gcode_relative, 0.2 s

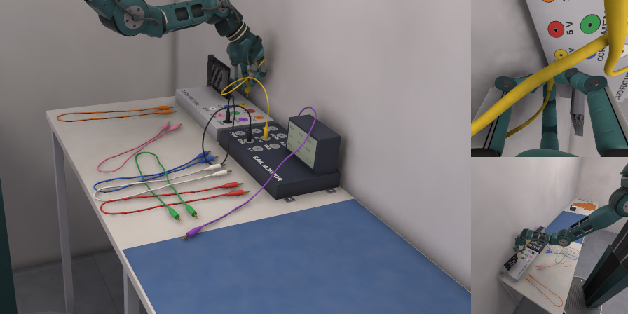R 684 -119 111, 38 14 -92, -39 92 -2, 7, tips 0 -11 152, 13 8 152, -8 5 152. Base. Camera -589 -1072 677, 71 54 -45, 63 -77 6

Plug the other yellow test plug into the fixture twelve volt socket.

G91 G1 X0.0 Y0.0 Z0.0 A0.0 B0.0 C0.0 S0.0
